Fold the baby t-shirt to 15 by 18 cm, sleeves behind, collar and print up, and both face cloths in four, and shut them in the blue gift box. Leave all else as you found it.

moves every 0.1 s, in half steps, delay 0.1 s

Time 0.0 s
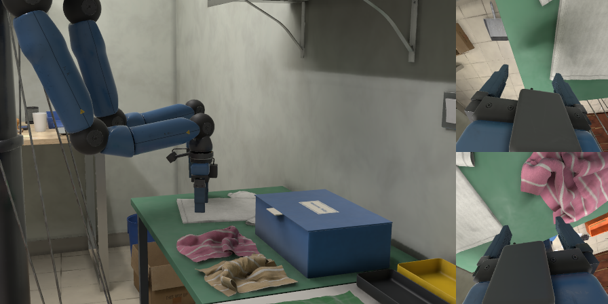C510 R481614650500600500496500400094e413556610 L470614760500600500496500400094e405560713

hold
B500504504
B501515514
B501528526
B501536534
B500536534
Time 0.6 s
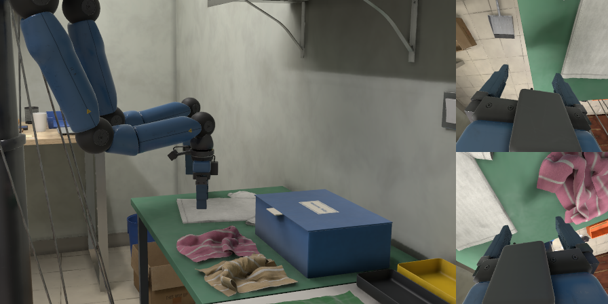C510 R482614667500600501503501400094e416556623 L463613776500600501503501400094e401560725

B500530528
B500517516
hold
L500488481 B500498500
hold
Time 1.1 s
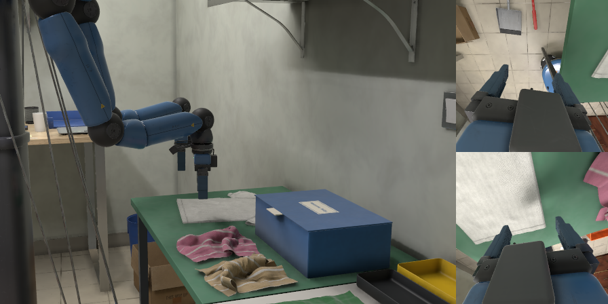C510 R480614684500600500508500400094e417556635 L455614791500600500508500400094e397560736

B500501502
B500504504
B501507505
B501508506
B500507506
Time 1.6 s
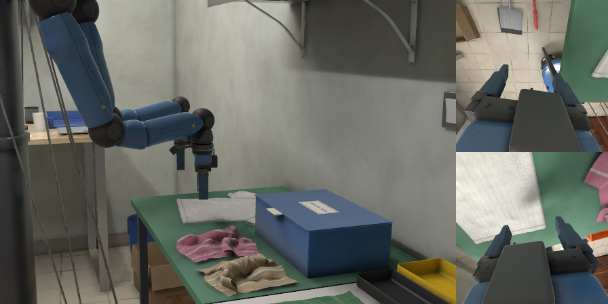C510 R480614688500600500510500400094e418556637 L453614795500600500510500400094e396560738

B500506506
B500507507
B500508508
B500509508
B501509509
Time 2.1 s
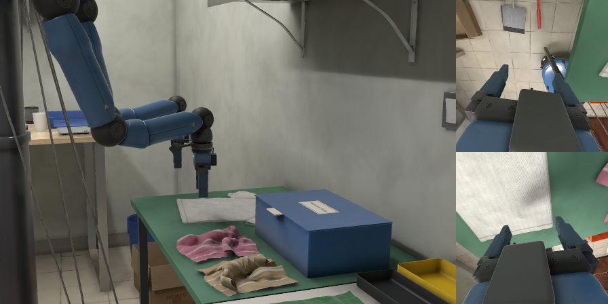C510 R479614694500600500512500401094e418556643 L450614800500600500512500401094e394560743

B501510509
B500510509
B500510510
R499498498 B500510510
B501510510
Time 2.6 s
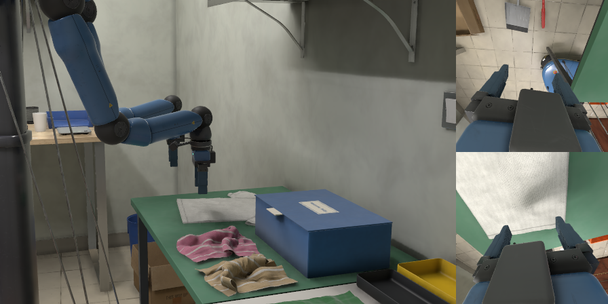C510 R478614704500600500516500401094e419556651 L444614809500600500516500401094e391560750

B501511510
B500511510
B500510510
B500510510
B501510510
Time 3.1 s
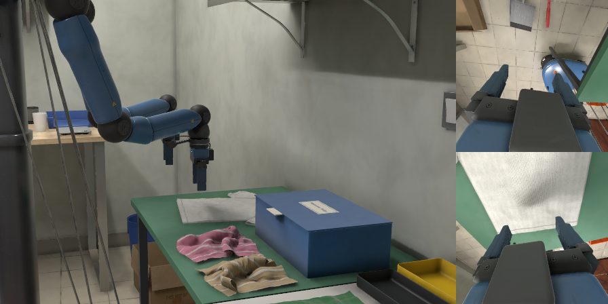C510 R476614715500600500520500402094e419556658 L438614818500600500520500402094e387560756

B500509509
B500509508
B500509508
B501508508
B501507507
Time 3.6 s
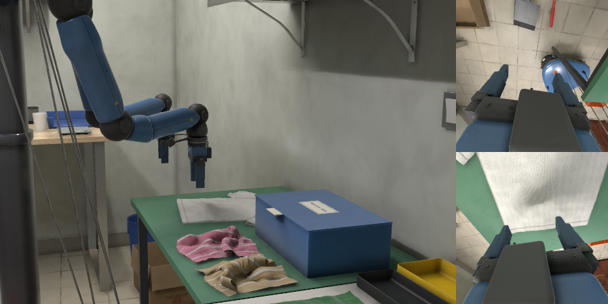C510 R474614723500600500523500403094e419556665 L433614825500600500523500403094e384560762

B500506506
B500506505
B500505505
B500504504
B500503504
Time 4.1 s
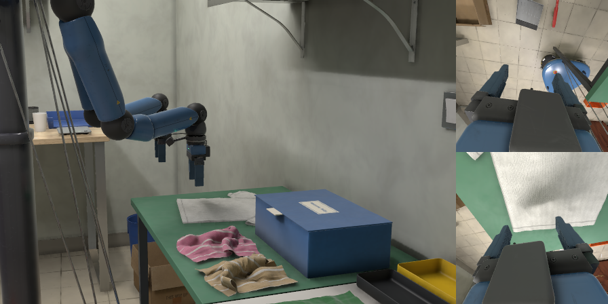C510 R473614728500600500525500403094e419556669 L430614829500600500525500403094e382560765

B500503503
hold
hold
hold
hold
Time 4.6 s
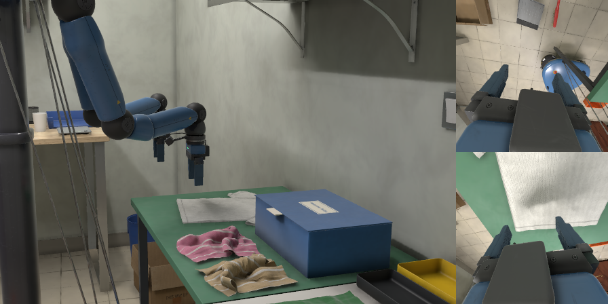C510 R472614730500600500526500403094e419556670 L429614830500600500526500403094e381560766

hold
hold
hold
hold
hold
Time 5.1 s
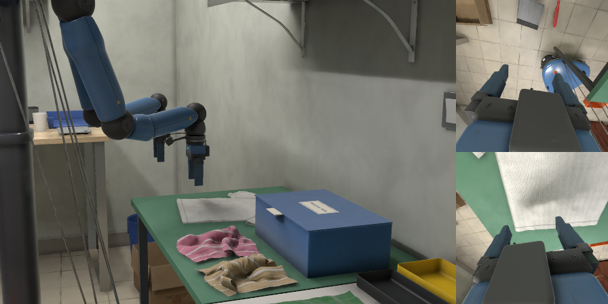C510 R472614729500600500526500403094e419556670 L429614830500600500526500403094e381560766

hold
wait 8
L503500498
R498500501500500500497 L509498492500498500497
R497500502 L517498485500496500500
R497498502 L525498480500496500494
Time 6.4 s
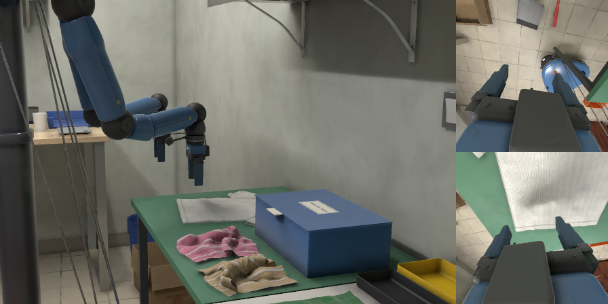C510 R472614730500600500526500403094e419556670 L430614829500600500527500404094e382560766

R495498503500502500500 L534496472500494500500
R493498504500502500489 L543496464500494500495
R493498507500502500500 L552496459500492500500
R493500507500502500495 L557494455500490500496
R493500507 L559494454499490498500
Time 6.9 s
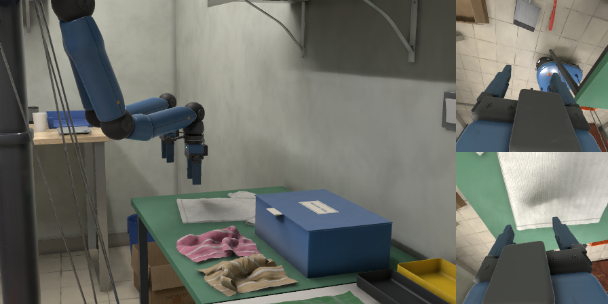C510 R471613731500600500524500403077e418556671 L442613820499600500533500406079e385559764

R491498505500502500495 L559494454499490498495
R491498505 L560494453500490500500
R491498505500502500495 L558496453500492500495
R493498507 L558496453499492498500
R493498507500502500496 L559494454499490498496
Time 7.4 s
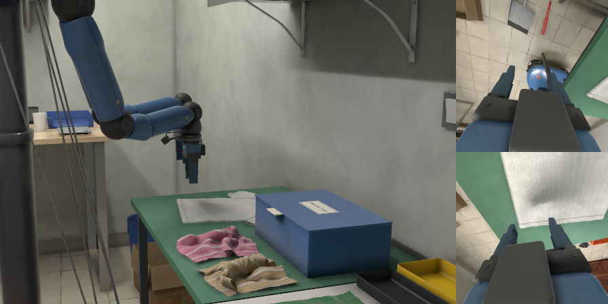C510 R468613733500600500522500403067e418556671 L458612807500600500541501409069e392558764

R491498508 L559494454500490500500
R490498506500502500495 L559494454500490500496
R491500505 L558494453499490498500
R491500505500502500495 L558496453499490498495
R493498507 L560496453500490500500
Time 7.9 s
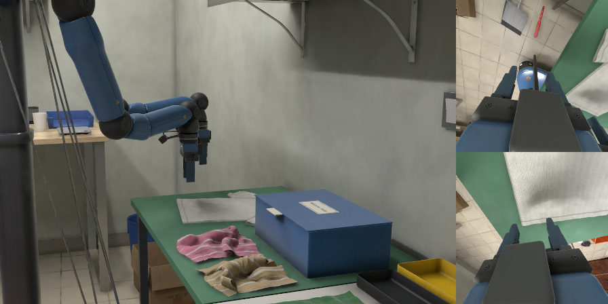C510 R466613735500600500521500402053e417556672 L475610794500600500550500413056e402555763

R493498507501502502495 L560494453500492500495
R493498507 L558494453499492498500
R491498505500502500495 L558494453499490498496
R491498505 L558494453500490500500
R491500505500502500495 L558494453500490500495
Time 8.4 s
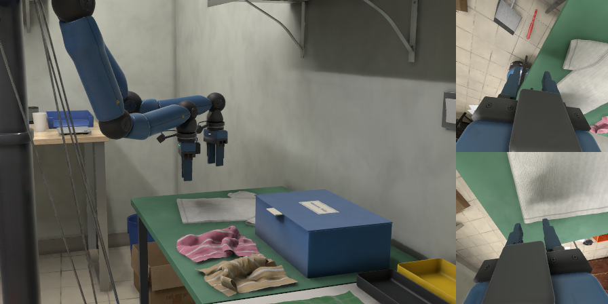C510 R464613736500600500519500402043e416556672 L491609781500600500558500419047e415548761

R491498508 L559494454499490498500
R491498508500502500497 L557494455499492498497
R493498507 L552494459500492500500
R493500504 L547496462500492500500
R495500503 L538496470499494498500
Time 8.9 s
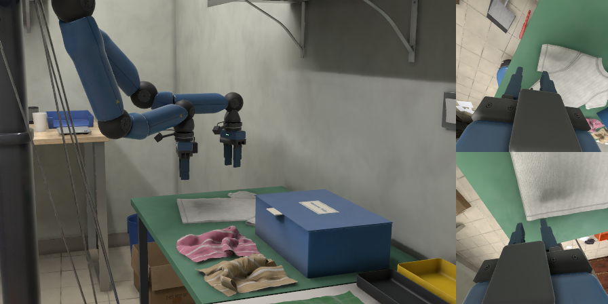C510 R462612738500600500518500402035e416555673 L507608769499600500565501424039e430538757

R495498503500502500497 L529496478499496498497
R497498502 L519496486
L511498491500498500500
L504500495
hold
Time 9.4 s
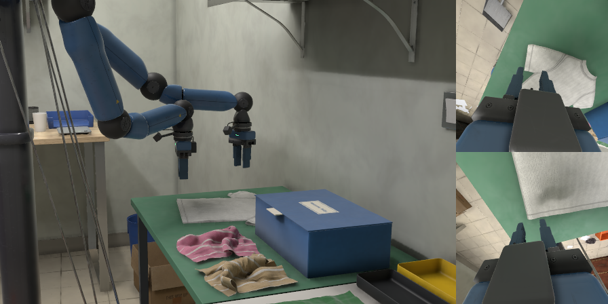C510 R461612739500600500517500401032e416555673 L513607764500600500567500426036e435533756

hold
hold
R498508501e499510498 L500508500e500510500
R498524501e499526498 L500524500e500526500
R500540500e499538498 L500540500e500538500
R502550499e499542498 L500550500e503540501
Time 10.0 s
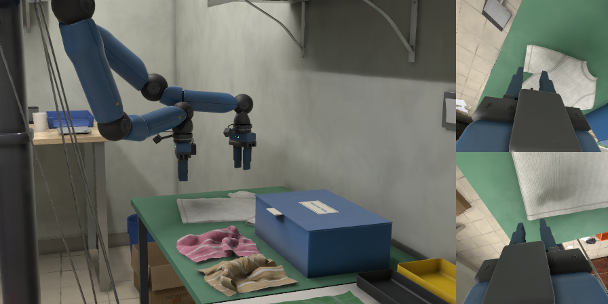C510 R461616739500600500517500401032e416560673 L513611764500600500567500426036e435538756

R500550500e499542498 L500550500e503538501
R500544500e499540498 L500544500e500538500
R500538500e499540498 L500538500e500540500
R500530500e500542500 L500530500e497544499
R500516500e500532500 L500516500e496536500
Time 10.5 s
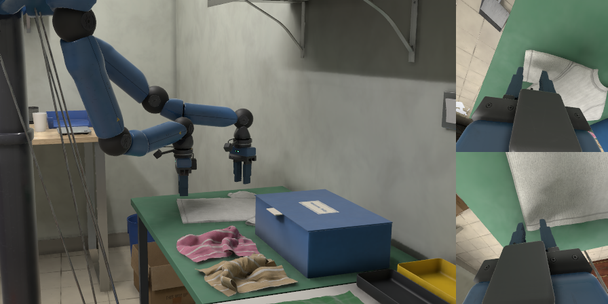C510 R461629739500600500517500401032e416572673 L513624764500600500567500426036e435549756

hold
hold
hold
hold
hold
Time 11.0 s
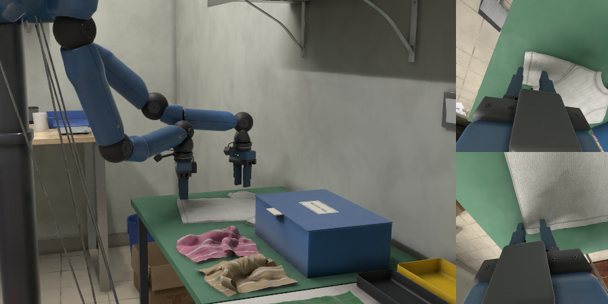C510 R461630739500600500517500401032e416573673 L513625764500600500567500426036e435551756

R500502500 L500504500
R498504501 L500510500
R498506501 L498516501
R499508498 L497518499
R499510498 L497520499
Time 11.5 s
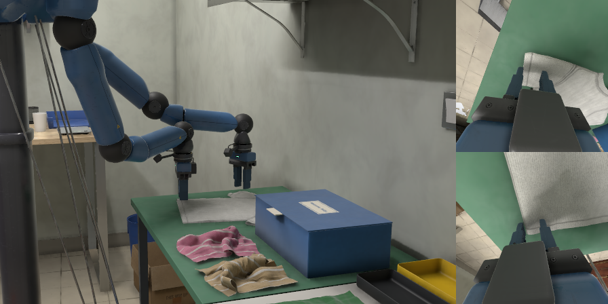C510 R461631739500600500517500401032e416573673 L513628764500600500567500426036e436551756

R500510500 L500520500
R500508500 L500520500
R500508500 L500518500
R499508498 L500514500
L500510500
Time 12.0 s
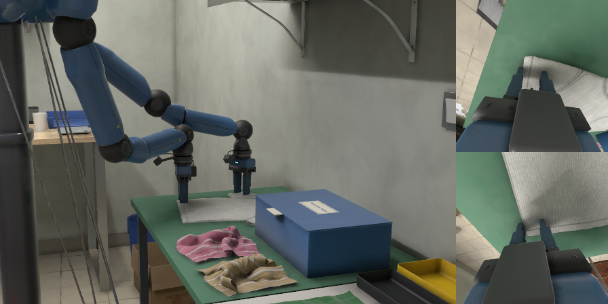C510 R461634739500600500517500401032e416573673 L513633764500600500567500426036e438548756

R500506500 L500506500
R500506500
hold
hold
R500506500503500501496 L497506499500500500496
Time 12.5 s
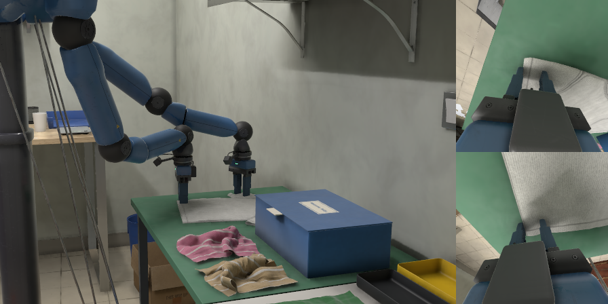C510 R461634739500600500517500401032e416573673 L513634764500600500567500426036e438547756

hold
R500506500500500500500 L500506500500500500496
hold
R500506500500500500497
L497506499498500501497
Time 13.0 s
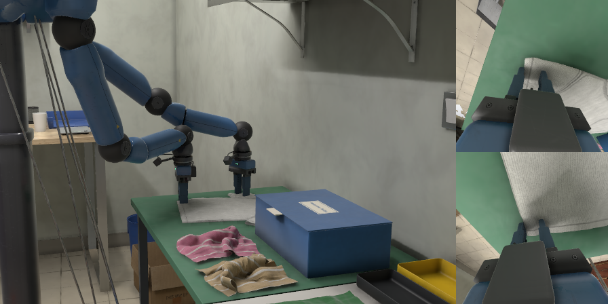C510 R461634739501600500517500401026e416573673 L513634764501600500567500426032e438548756

hold
hold
R500506500501500502497 L499506498500500500497
R499504498501500502496
R501504497500500500497 L501506497501500502496
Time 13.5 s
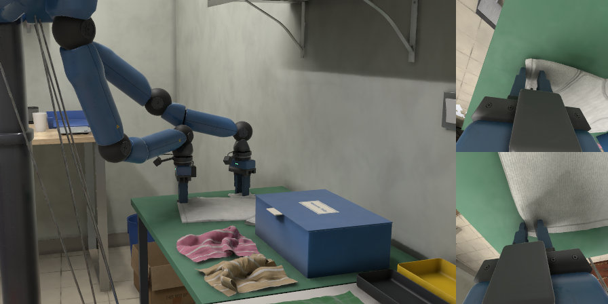C510 R461634739500600500517500401022e416574673 L513634764501600500567500426026e438548756

R501506497 L502506496
R501506494501500502496 L502506496498500501496
L502506496
R501504494500500500496 L502506496500500500495
R501506494
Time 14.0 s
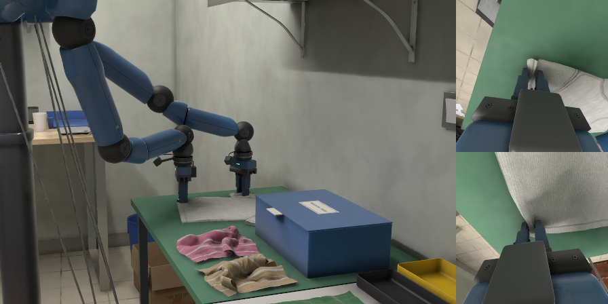C510 R461634738500600500517500401012e415574672 L514634763500600500567500426014e440545756

R501506494500500500497 L501506497500500500496
R501504494 L501506494
R501504494500500500497 L501506494498500501497
L502504496
R501504494 L502504496
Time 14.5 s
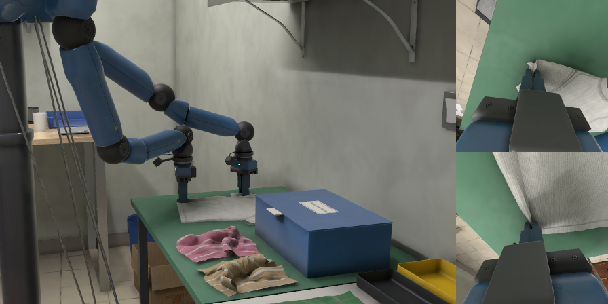C510 R461634737500600500517500401004e415574671 L515634762500600500567500426006e442543756

R501504494 L502506496
R501504494 L502506496
R501504494 L501504494
hold
hold
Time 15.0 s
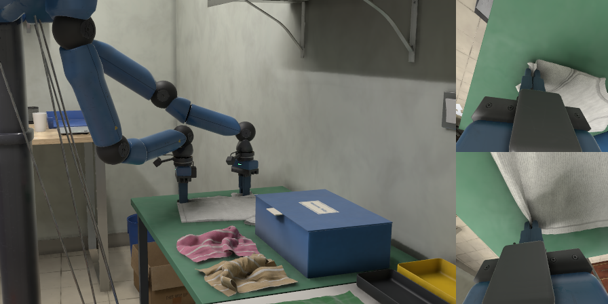C510 R461634736500600500517500401004e415574671 L515634761500600500567500426006e443541756

R501504497
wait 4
L499500498
R499502498 L501496497
R499498498 L501490497500500500495
R499496498 L501482497
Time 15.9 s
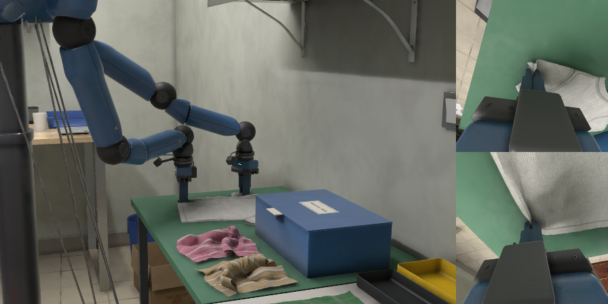C510 R461634736500600500517500401004e415575671 L515633761500600500567500426006e442543755

R499494498 L500478496
R501490497503500501500 L499474494502504499500
R501488497507500500500 L501470490506508499500
R500488496511500503500 L502468485508514498500
R501486494515500502500 L503466482510520496500
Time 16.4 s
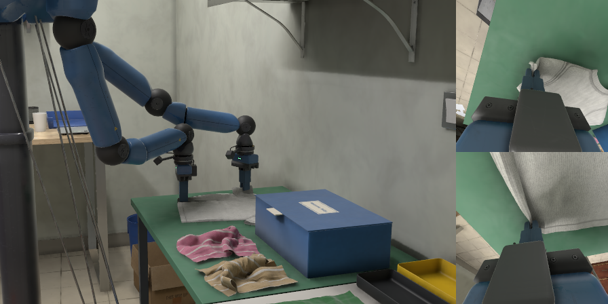C510 R461631735500600504517504401004e414575668 L516626759501600503564501423004e437549753

R500488493515500502500 L501468476511522498500
R500488493517500504500 L504470472512524497500
R502490492517500504500 L504474469511524495500
R502490492517500501500 L505476466511522495500
R500492493517500501500 L506480464512522497500
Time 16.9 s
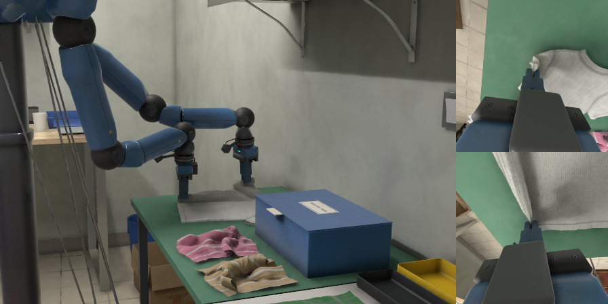C510 R462628733497598519516519403004e411577661 L517618752506599512546508412004e433553747

R500492493517500504500 L506484461511522498500
R501494490517500504500 L506488461511524498500
R503496489515500502500 L506492461511524495500
R500498488515500502500 L505496459511522495500
R501498490518500503500 L505500459511522495500
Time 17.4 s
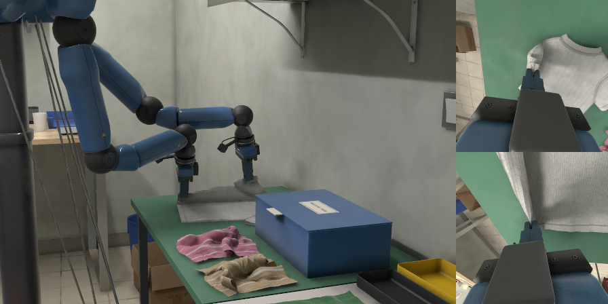C510 R462626731494594534516535407004e407579655 L518614741513597521526517405004e432554740

R501500490517500504500 L505504459511524495500
R502500492515500502500 L505510459511524498500
R502502492517500501500 L506514464511522498500
R502504492518500503500 L505516466511522495500
R500506493517500504500 L506520468511522495500
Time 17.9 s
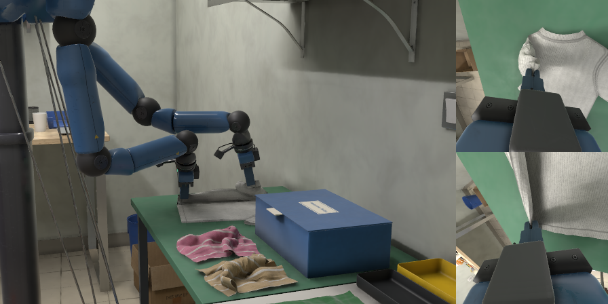C510 R463627728492587549515550415004e404580650 L520617730521594528506527404004e430554733

R500506493515500502500 L505522471511524495500
R500506493515500502500 L503526475510524496500
R500508496515500502500 L502528480510522496500
R500508496515500502500 L502526485510520496500
R501506497513500502500 L502526487510518496500
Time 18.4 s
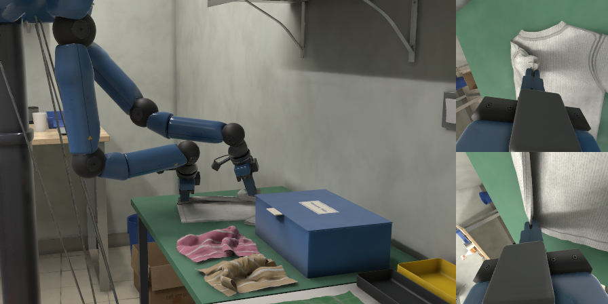C510 R463629726490578562513563423004e401580648 L521624723531590531487537408004e429554729

R502506499511500503500 L500522493508516498500
R500506500510500501500 L500518496506514499500
R499504498507500500500 L501516497503510498500
R497504499506500501500 L500512500503508498500
L500508500504506500500
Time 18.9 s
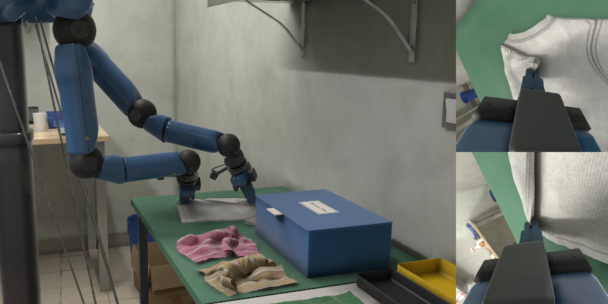C510 R463630726489572569512570429004e400580647 L522629721537587532476543413004e428555728

R500500500503500501500 L500504500
hold
R500500500
hold
hold
R500500496 L498500497
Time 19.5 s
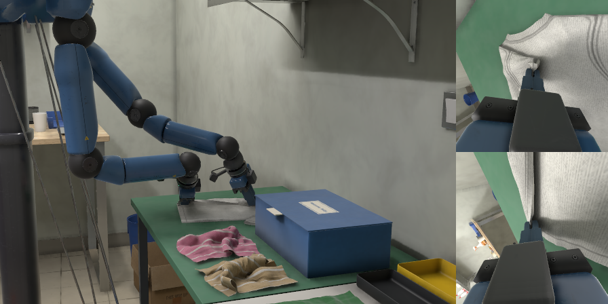C510 R463630726488570570512571431004e400580647 L522630721537587533475544414004e428555728

R500500493 L499500494
R501500490 L500500493
R503500489 L499500491
R503500489 L498500492
R502498492 L499498494
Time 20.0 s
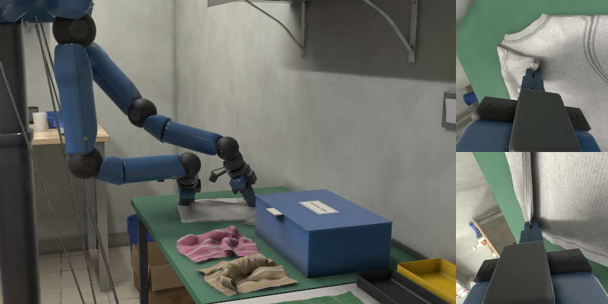C510 R463631724488570570512571431004e399580647 L521630720537587533475544414004e428554727

R500498496
hold
L500500500
R500500500
R500500500500500500506 L500500500500500500510
L500500500500500500506
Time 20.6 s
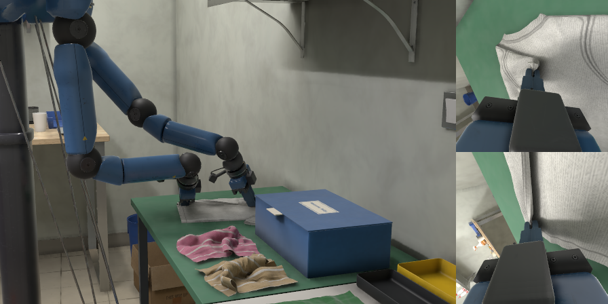C510 R463630723488571570512571431004e399580647 L521630719537587533475544414004e428554727

hold
R500500500500500500497
hold
L500498500500500500497
hold
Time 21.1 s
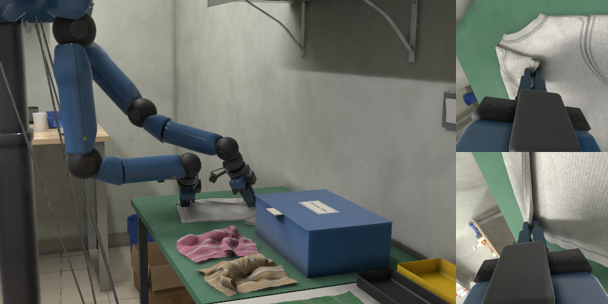C510 R463631723488571570512571431009e399580647 L521630719537587533475544414005e428554727

L500500500500500500504
R500498500500500500505
hold
hold
hold
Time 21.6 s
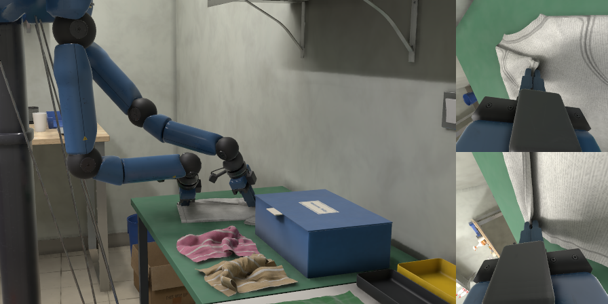C510 R464630723488571570512571431004e399580647 L521630719537587533475544414008e429554727

hold
hold
R498500501500500500508 L500498500500500500509
R499498503 L499498503
R498496504500500500509 L501496506500500500509
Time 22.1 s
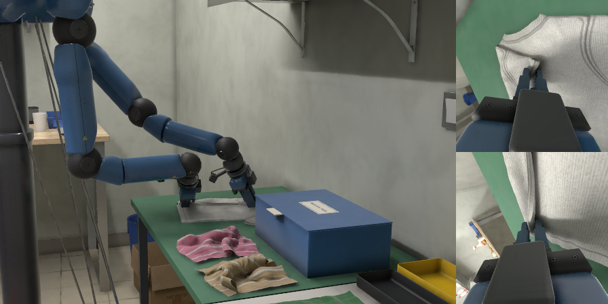C510 R463630723488570570512571431016e399580647 L521630719537587533475544414017e428554727

R499494506 L502496508
R499496506500500500509 L501496506500500500508
R499494506500500500500 L501496506
R496498505 L502496508
R497494507 L502496508
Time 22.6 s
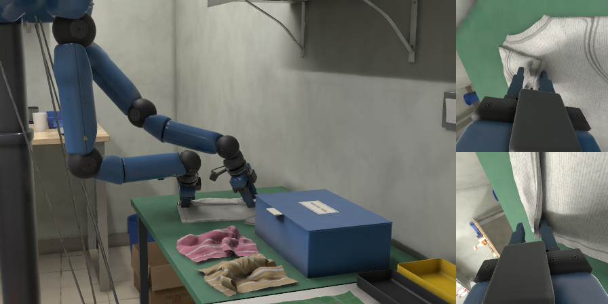C510 R463629724488570570512571431034e399580647 L522629721537587533475544414034e428555728

R499494506 L501496506
R501494497 L499498498
R503496489 L495498489
R504496479 L493496481
R505494474 L491494475
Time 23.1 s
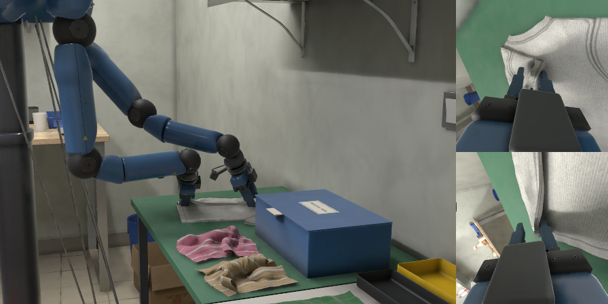C510 R463628723488570570512571431034e399580646 L522628720537587533475544414034e428555727

R504490476 L493490476
R502486485 L496486482
R502482487 L497480488
R502476487 L498474489
R502468492 L496470490
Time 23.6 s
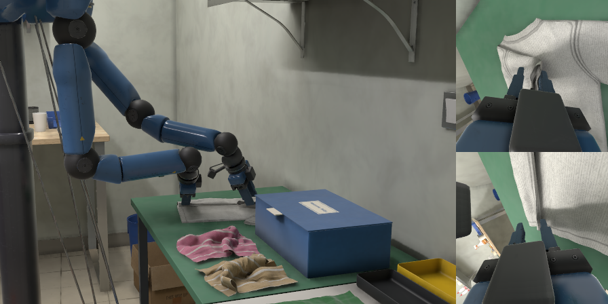C510 R464624718488570570512571431034e397580646 L520624715537587533475544414034e426556726

R500466493 L498466492
R500472496 L498472497
R500480500 L499480498
R500490500 L500490500
hold
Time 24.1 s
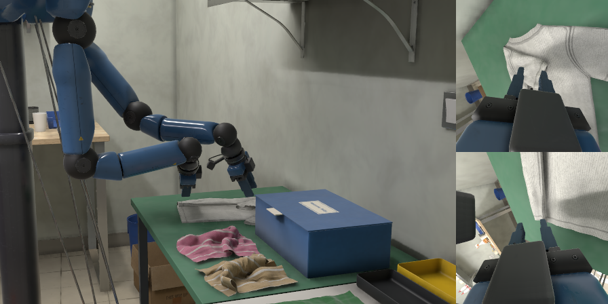C510 R464617717488570570512571431034e397580646 L520617714537587533475544414034e425557725

hold
hold
B500497501
B500487505
B500473510
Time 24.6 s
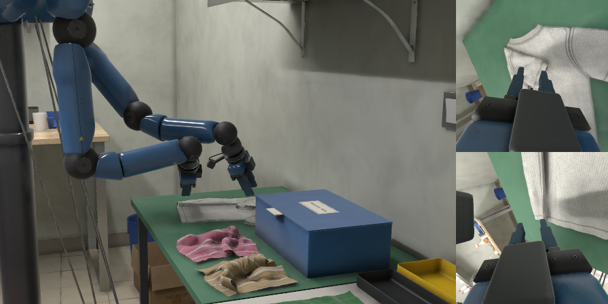C510 R465617716488571570512571430034e398580644 L520617713537587533475544414034e425557724

L501500494 B501462514
B501457515
B501458515
B500466512
B500478509
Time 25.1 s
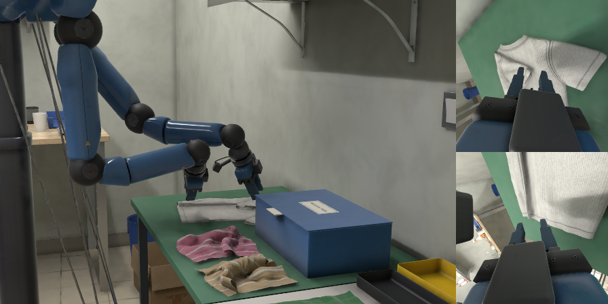C510 R470617699484570570516571432034e407580625 L526617699535586536480545413034e430557706

hold
hold
hold
hold
hold
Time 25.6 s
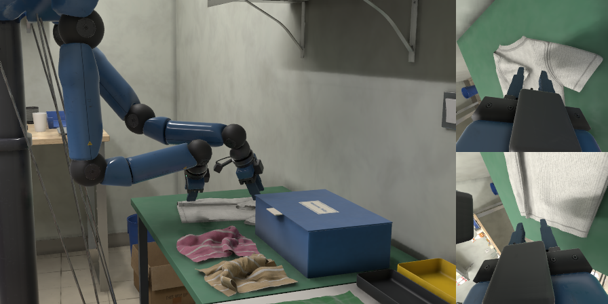C510 R470617700484571569517571431034e408580624 L525617701535587535481544412034e430557706

hold
hold
hold
hold
hold
